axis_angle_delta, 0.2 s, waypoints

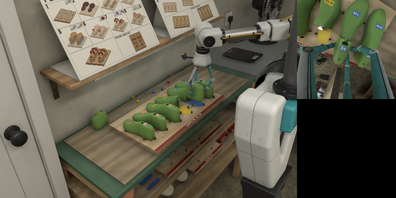R 494 -404 92, 5 0 -100, -10 -100 0, 40, tips 0 -48 199, 16 8 198, -10 9 198. Base. Camera -148 606 785, 59 -61 -53, -74 -67 -5

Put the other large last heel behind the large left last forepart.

position: -0.1 0.0 -1.9; rotation: 0.83 -0.46 0.32 0.1; gripper: 2.5; thumb: 0.0 2.1 -0.2; index: -0.1 -0.9 -0.2; middle: 0.4 -1.8 -0.5
base: 0.0 0.0 0.0
